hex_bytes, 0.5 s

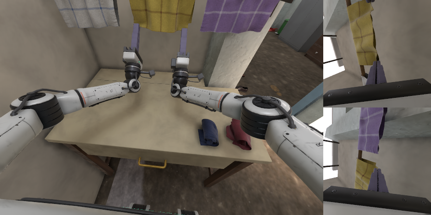R 98 182 596, 9 -64 76, 7 77 64, 2. L -110 170 617, 8 -64 76, 7 77 64, 2. Base. Head 6 49. Camera 1286, 0 75 66, 100 0 0

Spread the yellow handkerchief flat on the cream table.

80C6E17E46D38007FDFFF7F47187CB6D47FC7FDFF0800800800800800
